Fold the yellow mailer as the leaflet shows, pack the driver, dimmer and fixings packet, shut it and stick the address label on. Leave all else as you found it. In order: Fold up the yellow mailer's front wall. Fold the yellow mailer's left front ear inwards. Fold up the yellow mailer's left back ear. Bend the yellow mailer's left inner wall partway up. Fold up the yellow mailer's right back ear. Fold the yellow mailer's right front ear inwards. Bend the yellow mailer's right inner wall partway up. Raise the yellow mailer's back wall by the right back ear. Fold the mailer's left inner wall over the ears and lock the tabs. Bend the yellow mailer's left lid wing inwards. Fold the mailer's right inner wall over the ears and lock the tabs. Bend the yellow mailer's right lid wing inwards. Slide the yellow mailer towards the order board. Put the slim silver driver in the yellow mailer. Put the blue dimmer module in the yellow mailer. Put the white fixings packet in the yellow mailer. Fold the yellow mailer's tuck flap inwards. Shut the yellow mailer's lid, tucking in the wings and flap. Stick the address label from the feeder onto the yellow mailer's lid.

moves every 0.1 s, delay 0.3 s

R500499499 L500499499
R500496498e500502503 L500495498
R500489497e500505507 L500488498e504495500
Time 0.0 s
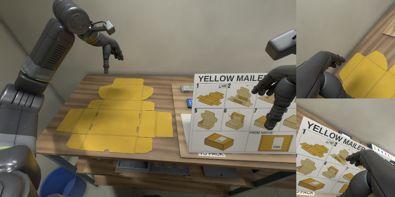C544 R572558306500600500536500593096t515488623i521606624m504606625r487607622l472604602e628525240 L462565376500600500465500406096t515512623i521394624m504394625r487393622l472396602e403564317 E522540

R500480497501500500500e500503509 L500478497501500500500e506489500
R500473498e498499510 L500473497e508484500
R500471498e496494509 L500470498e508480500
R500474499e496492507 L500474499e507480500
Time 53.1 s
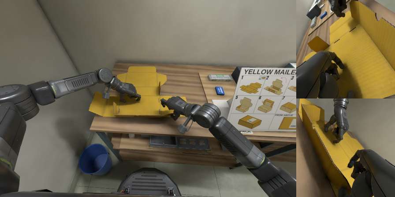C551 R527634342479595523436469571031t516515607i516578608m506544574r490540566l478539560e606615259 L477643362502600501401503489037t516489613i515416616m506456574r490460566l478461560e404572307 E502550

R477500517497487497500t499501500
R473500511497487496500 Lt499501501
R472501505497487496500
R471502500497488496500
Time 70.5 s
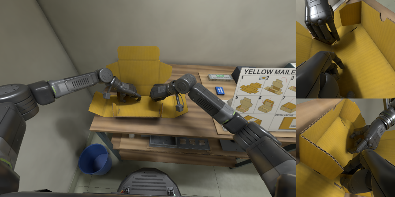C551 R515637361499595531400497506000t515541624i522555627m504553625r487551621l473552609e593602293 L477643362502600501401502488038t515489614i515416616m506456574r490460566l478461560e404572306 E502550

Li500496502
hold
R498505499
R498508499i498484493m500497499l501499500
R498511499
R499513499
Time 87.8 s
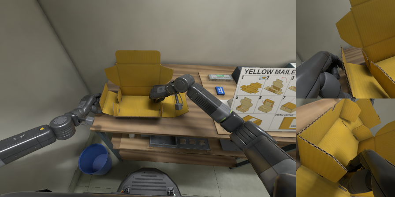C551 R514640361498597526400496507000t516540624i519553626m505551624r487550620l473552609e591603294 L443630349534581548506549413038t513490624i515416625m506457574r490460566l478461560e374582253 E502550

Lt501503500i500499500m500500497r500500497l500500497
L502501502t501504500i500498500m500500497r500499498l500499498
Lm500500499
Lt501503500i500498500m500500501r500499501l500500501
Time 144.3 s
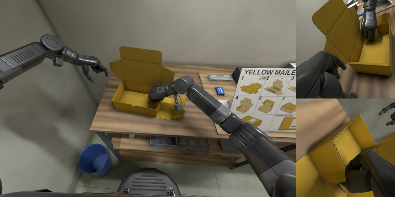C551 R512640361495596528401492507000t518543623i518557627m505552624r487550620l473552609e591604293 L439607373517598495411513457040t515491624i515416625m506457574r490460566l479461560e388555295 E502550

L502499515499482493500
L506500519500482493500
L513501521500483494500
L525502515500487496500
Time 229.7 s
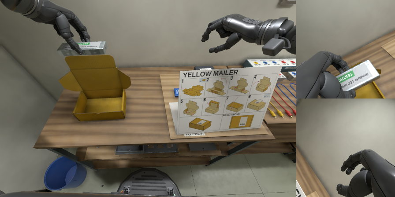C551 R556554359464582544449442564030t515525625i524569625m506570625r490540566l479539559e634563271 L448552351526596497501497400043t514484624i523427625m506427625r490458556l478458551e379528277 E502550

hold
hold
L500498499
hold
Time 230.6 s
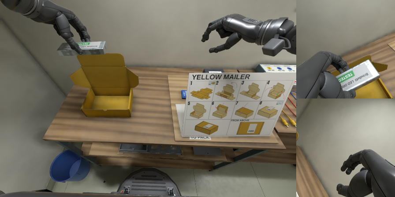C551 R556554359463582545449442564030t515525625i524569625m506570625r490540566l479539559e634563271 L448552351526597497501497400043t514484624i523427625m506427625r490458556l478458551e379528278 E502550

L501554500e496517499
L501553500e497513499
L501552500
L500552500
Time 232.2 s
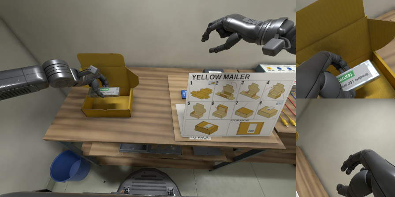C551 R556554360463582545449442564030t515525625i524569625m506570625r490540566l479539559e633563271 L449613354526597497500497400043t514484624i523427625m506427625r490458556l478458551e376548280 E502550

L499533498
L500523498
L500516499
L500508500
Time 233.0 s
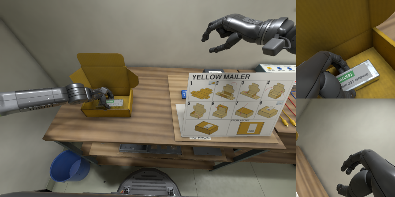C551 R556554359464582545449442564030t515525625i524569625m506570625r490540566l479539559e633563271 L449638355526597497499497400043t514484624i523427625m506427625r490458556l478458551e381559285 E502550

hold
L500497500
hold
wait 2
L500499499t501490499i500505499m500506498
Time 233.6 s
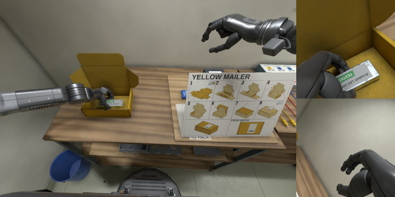C551 R556554359463582545449442564030t515525625i524569625m506570625r490540566l479539559e633563271 L449638355526597497499497400043t514484624i523427625m506427625r490458556l478458551e381559285 E502550

Lt500499500i500501500m500501500
Lt500501500i500499500m500499500
Lt500501500i500498500m500498500
Lt500501500i500497500m500497500
Lt500502500i500497500m500497500
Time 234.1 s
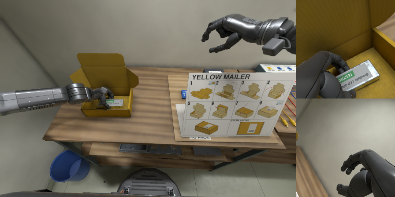C551 R556554359463582545449442564030t515525625i524569625m506570625r490540566l479539559e633563271 L449638356526597497499497400044t514486624i524426625m506426625r490458556l478458551e381559285 E502550

Lt501503500i500495500m500495500r500501504l500501503
Lt501502500
Lt501499500i500497500m500497500r500503504l501502506
Lr500501505l500501503
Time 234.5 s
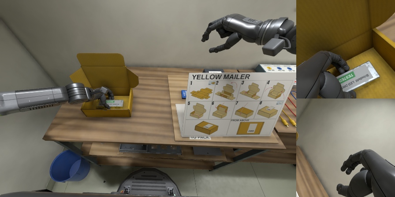C551 R556554359463582545449442564030t515525625i524569625m506570625r490540566l479539559e633563271 L449638356526597497499497400049t514488624i524423625m506423625r490458556l478458551e381559286 E502550

Ll500500503
Lr500499503l500500502
L500488499r500500502e499491500
L500469499r500500502
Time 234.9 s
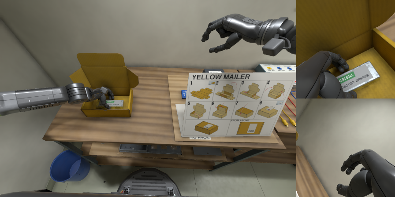C551 R556554359463582545449442564030t515525625i524569625m506570625r490540566l479539559e633563271 L449638356526597497499497400054t515488624i524419625m506419625r490461562l479460556e381559286 E502550

L500453498l500500501
L500447496
L500448493
L500449492l501501501
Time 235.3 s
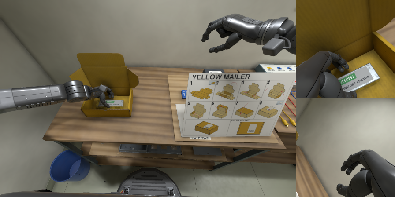C551 R556554359464582545449442564030t515525625i524569625m506570625r490540566l479539559e634563271 L449635356526597497499497400054t515488624i524419625m506419625r490460565l478460558e380556285 E502550

L500460492e495484491
L500478496
L500494498
hold
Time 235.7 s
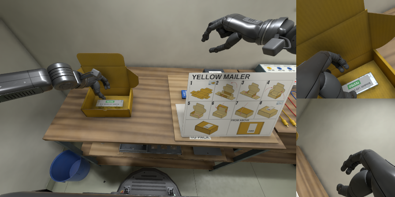C551 R556554359463582545449442564030t515525625i524569625m506570625r490540566l479539559e633563271 L449612354526597497500497400054t515488624i524419625m506419625r490460566l478460559e377549280 E502550

hold
hold
hold
L489480500
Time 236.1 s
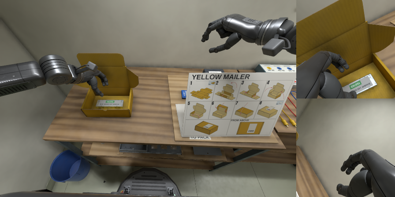C551 R556554360463582545449442564030t515525625i524569625m506570625r490540566l479539559e633563271 L449606353526597497499497400054t515488624i524419625m506419625r490460566l479461560e376546279 E502550

L477461500
L471449500
L471450499
L471450500
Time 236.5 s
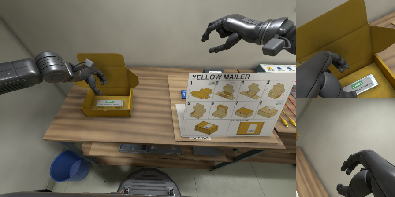C551 R556554359463582545449442564030t515525625i524569625m506570625r490540566l479539559e633563271 L447604352526597497499497400054t515488624i524419625m506419625r490460566l479461560e375546278 E502550

L473451501t500502500i500497500m500497500
L483454501t500508500i500491500m500492500e499489494
L494456500t500509500i500491500m500491500e502485500
L500458499
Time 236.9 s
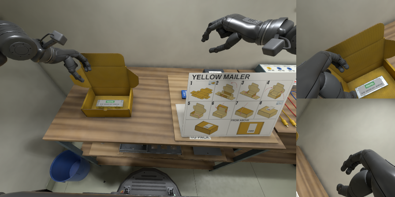C551 R556554360463582545449442564030t515525625i524569625m506570625r490540566l479539559e634563271 L436584353526597497500497400054t515488624i524419625m506419625r490460566l479461560e372542269 E502550

L501459499
L501458500
L501461500
L500475499
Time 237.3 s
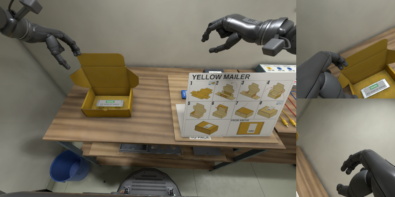C551 R556554360464582545449442564030t515525625i524569625m506570625r490540566l479539559e634563271 L431566353526597497499497400071t515496624i524410625m506410625r490460566l479461560e372537268 E502550

L500490499
hold
hold
hold
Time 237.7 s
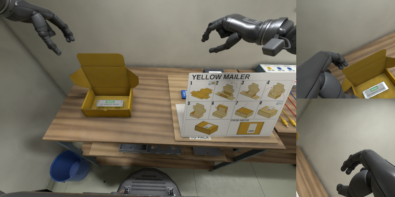C551 R556554359463582545449442564030t515525625i524569625m506570625r490540566l479539559e633563271 L431552353526597497499497400072t515497624i524410625m506410625r490460566l479461560e374533271 E502550

hold
hold
L500500500
L500501500
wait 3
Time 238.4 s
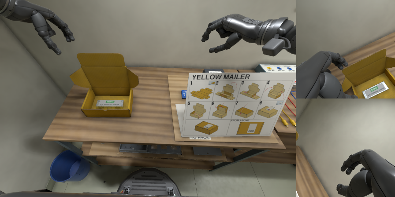C551 R556554359463582545449442564030t515525625i524569625m506570625r490540566l479539559e634563271 L431552353526597497499497400072t515497624i524410625m506410625r490460566l479461560e374533271 E502550

hold
B500499494
B501497484
B502495472
B503493461
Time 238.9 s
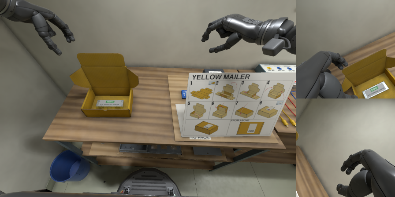C551 R556554359463582545449442564030t515525625i524569625m506570625r490540566l479539559e634563271 L431552353526597497499497400072t515497624i524410625m506410625r490460566l479461560e374533271 E502550

B504492450
B505490442
B505488434
B505487429
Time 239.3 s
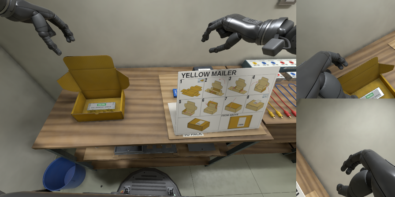C551 R556554360464582545449442564030t515525625i524569625m506570625r490540566l479539559e634563271 L431552353526597497499497400072t515497624i524410625m506410625r490460566l479461560e375533271 E502550

B505487424
B505487422
B505487422
B505486423
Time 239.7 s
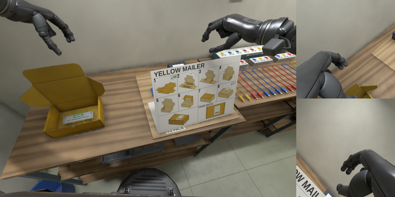C551 R556554359464582545449442564030t515525625i524569625m506570625r490540566l479539559e634563271 L431552353526597497499497400072t515497624i524410625m506410625r490460566l479461560e375533271 E502550

B505486424
B505488430
B504489436
B504491445
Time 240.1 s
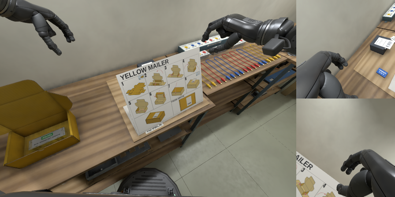C551 R556554359464582545449442564030t515525625i524569625m506570625r490540566l479539559e632563274 L431552353526597497499497400072t515497624i524410625m506410625r490460566l479461560e373533267 E502550

B503492453
B503494463
B502496474
B501498486
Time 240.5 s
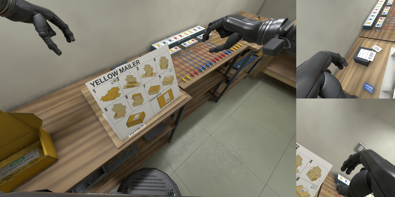C551 R556554359463582545449442564030t515525625i524569625m506570625r490540566l479539559e632563273 L431552353526597497499497400072t515497624i524410625m506410625r490460566l479461560e373533268 E502550

hold
hold
L499507499501508502500 B500500500
L500515501501516503500
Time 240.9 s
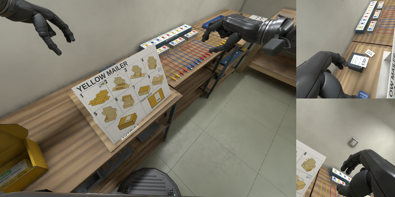C551 R556554359463582545449442564030t515525625i524569625m506570625r490540566l479539559e633563271 L431552353526597497499497400072t515497624i524410625m506410625r490460566l479461560e374533271 E502550

L501520502501520504500
L501520502501520504500
L500520501502520504500
L500520500502519504500
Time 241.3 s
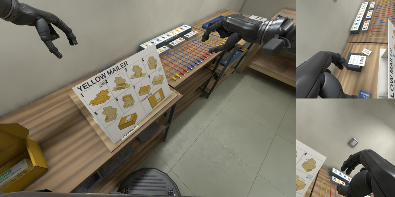C551 R556554360464582545449442564030t515525625i524569625m506570625r490540566l479539559e634563271 L431555353523597495489498401072t515497624i524410625m506410625r490460566l479461560e374534271 E502550

L500520500502519504500
L501520500502520504500
L501519501503520503500
L501520500504520502500
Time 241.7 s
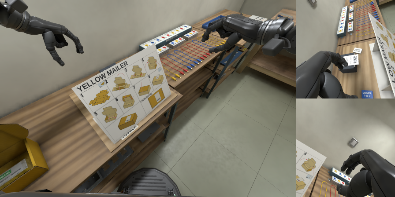C551 R556554359464582545449442564030t515525625i524569625m506570625r490540566l479539559e634563271 L431565354514599491459498409072t515497624i524410625m506410625r490460566l479461560e374538272 E502550

L500520500504520502500e501504503
L500520499504520503500
L500519500504520503500
L500520499503519503500
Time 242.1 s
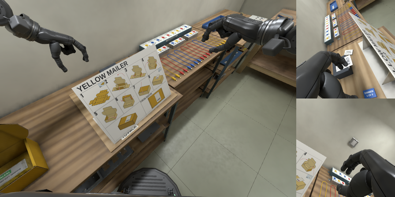C551 R556554359464582545449442564030t515525625i524569625m506570625r490540566l479539559e634563271 L431573354508599492435499424072t515497624i524410625m506410625r490460566l479461560e374541274 E502550

L500520499503520503500
L500519500504520502500
L501519500504520502500
L500520499504520502500
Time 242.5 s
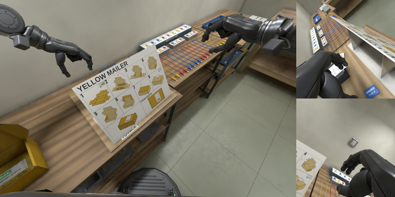C551 R556554360464582545449442564030t515525625i524569625m506570625r490540566l479539559e634563271 L431581355503600495419500442072t515497624i524410625m506410625r490460566l479461560e375543276 E502550

L500520499504520501500
L500520499504520500500
L499520500505520500500
L499520499505520500500e505505509
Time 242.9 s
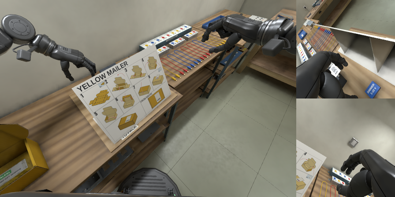C551 R556554360464582545449442564030t515525625i524569625m506570625r490540566l479539559e634563271 L431590355499600501405499470072t515497624i524410625m506410625r490460566l479461560e376546279 E502550

L499519499504519500500
L499519499504519499500
L499520499505520499500
L499520499505520499500
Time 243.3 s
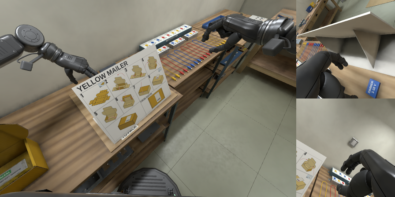C551 R556554359464582545449442564030t515525625i524569625m506570625r490540566l479539559e634563271 L430598355500600507400500497072t515497624i524410625m506410625r490460566l479461560e378549282 E502550

L500520500504520499500
L500519500504520499500
L499519500504520499500
L498520500504520499500
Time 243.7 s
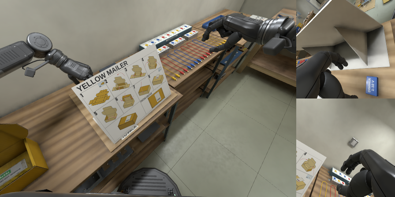C551 R556554359464582545449442564030t515525625i524569625m506570625r490540566l479539559e634563271 L430606355504599513402501522072t515497624i524410625m506410625r490460566l479461560e381552286 E502550

L498520500504520498500e511507512
L499520500504519498500
L498519500504519497500
L498519500503519497500
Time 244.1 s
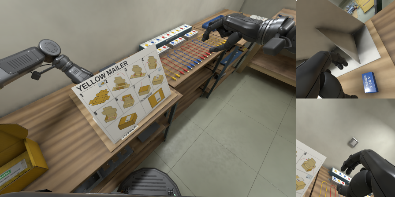C551 R556554359464582545449442564030t515525625i524569625m506570625r490540566l479539559e633563271 L430614356509598516412500548072t515497624i524410625m506410625r490460566l479461560e384557291 E502550

L499511500502512498500
L500504500501505500500
hold
hold
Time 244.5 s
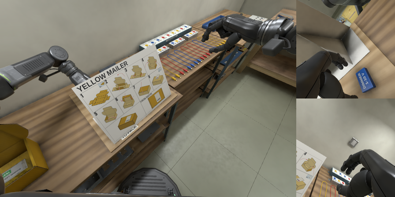C551 R556554359464582545449442564030t515525625i524569625m506570625r490540566l479539559e634563271 L430624356519597517430501572072t515497624i524410625m506410625r490460566l479461560e389561295 E502550

hold
hold
L500515497500502500500t500497500i500503500m500503500
L500529494500504500500t500495500i500502500m500502500
L500531494500504500500t500498500i500502500m500502500
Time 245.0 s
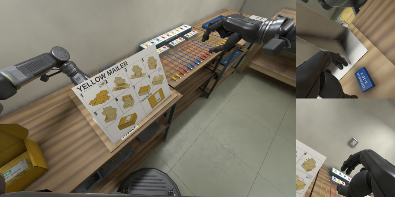C551 R556554359464582545449442564030t515525625i524569625m506570625r490540566l479539559e634563271 L430624356519597517432500573072t515497624i524410625m506410625r490460566l479461560e390561296 E502550

L500522497e505507504
L500516499
L500514499
L500508499
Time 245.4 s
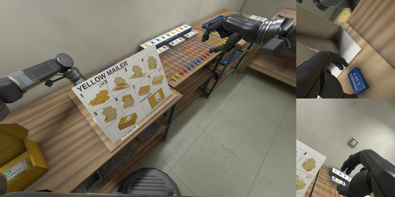C551 R556554359464582545449442564030t515525625i524569625m506570625r490540566l479539559e633563271 L430633355520597516435500576067t515494624i524412625m506412625r490460566l479461560e391565297 E502550

L500503499
hold
Lt500497500i500503500m500503500
Lt500495500i500505500m500505500
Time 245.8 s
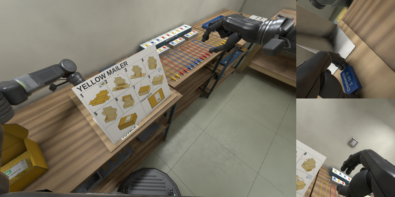C551 R556554359463582545449442564030t515525625i524569625m506570625r490540566l479539559e633563271 L430639355520597516435501576067t515494624i524412625m506412625r490460566l479461560e393567298 E502550

Li500506500m500505500
Lt500495500m500505500
Lt500495500m500505500
L499500500t500501500i500506500m500501500
Lt500501500
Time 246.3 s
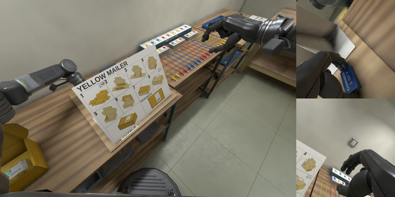C551 R556554360463582545449442564030t515525625i524569625m506570625r490540566l479539559e633563271 L430639355520597516435501576061t515491624i523413625m506416625r490460566l479461560e393567298 E502550

hold
Li500506500
hold
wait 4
Lt500496500i500502500m500502499
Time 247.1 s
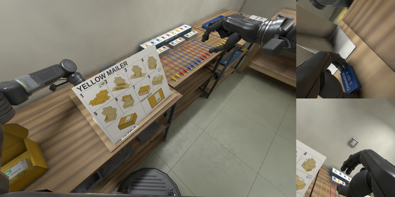C551 R556554360463582545449442564030t515525625i524569625m506570625r490540566l479539559e633563271 L430639355520597516435501576059t515491624i523415625m506418625r490460566l479461560e393567298 E502550

Lt500491500i500505500m500505499r500499498l500499498
Lt500486499i500507500m500507499r500500497l500500497
Li500508500
Lt500488499i500509500m500509499r500500497l501500497
Li500509500r500500497
L498499500l501499498
L498491500r500500497l500500498
L498479500
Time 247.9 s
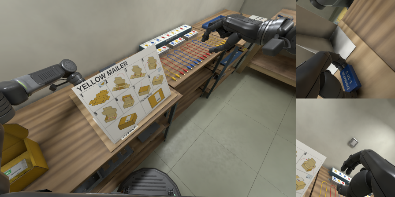C551 R556554360463582545449442564030t515525625i524569625m506570625r490540566l479539559e633563271 L430639355520597516435501576056t516487624i524416625m506417625r490460563l479461556e393567298 E502550

L500464500t500487498r500500497l500500498
L500458499
L500469499
Li499506499r499499499l500499499
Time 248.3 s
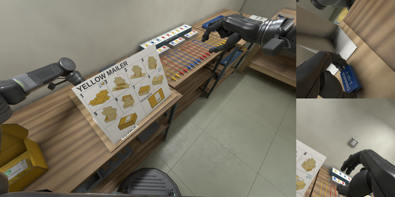C551 R556554359463582545449442564030t515525625i524569625m506570625r490540566l479539559e634563271 L430635355520597516435500576055t515489625i524418626m506419626r491460559l479460554e392566297 E502550

L500498499
hold
Lt501486499r500499499l500499499
L500492498500497500500
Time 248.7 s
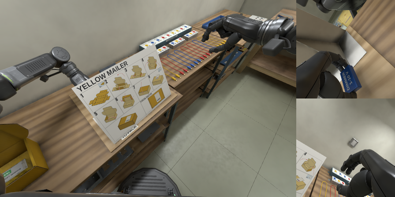C551 R556554359463582545449442564030t515525625i524569625m506570625r490540566l479539559e633563271 L429624355520597517435500576055t515489624i524418625m506419626r490460558l479460552e389562296 E502550

L499479497499490500500e490488492
L498468497498484501500i500505500r500498499
L498465497498481501500
L499466497498481500500
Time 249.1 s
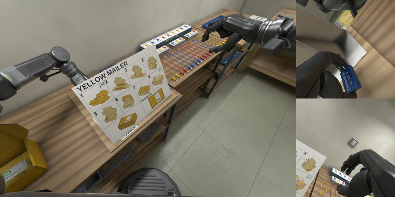C551 R556554359463582545449442564030t515525625i524569625m506570625r490540566l479539559e633563271 L430623355519597517434500575055t515489624i524418625m506419626r490459556l478459551e389561295 E502550

L499466497498481500500
L499465498498481500500
L498465498498482501500
L498465497498482501500e490485485
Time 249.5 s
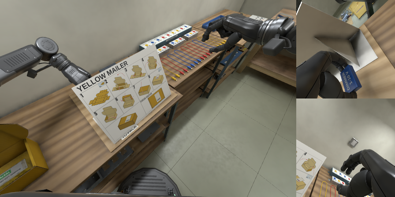C551 R556554359463582545449442564030t515525625i524569625m506570625r490540566l479539559e634563271 L429612354515597518420501559055t516489624i524418625m506419626r490457556l478458551e383555290 E502550

L499465497498481500500
L499465497498481500500
L498466497498481501500
L498466497498482501500
